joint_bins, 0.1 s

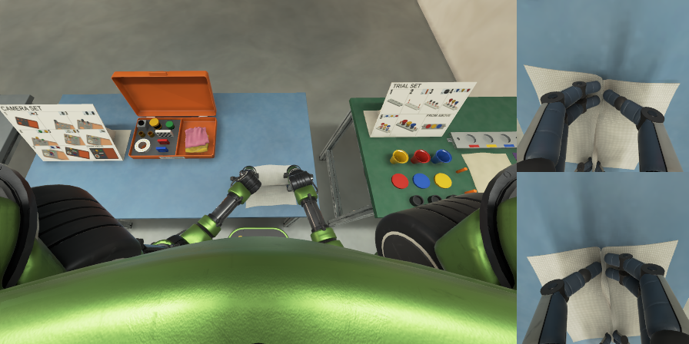R joints -14 -18 96 -12 -40 -161, 390 -159 14, -2 0 -100, -100 -3 2, 3, tips 0 -9 141, 12 11 143, -12 10 144. L joints -37 -10 90 -30 -53 -127, 382 39 14, -5 0 -100, 100 6 -5, 3, tips 0 9 141, 12 -11 144, -12 -10 144. Torso joints 823. Base. Head 0 69. Camera 88 0 953, 36 0 -93, 0 -100 0

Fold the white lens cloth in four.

128 129 127 129 127 127 0 128 129 128 128 128 128 128 128 128 128 128 128 128 128 128 0 128 126 128 128 128 128 128 128 128 128 128 128 128 128 128
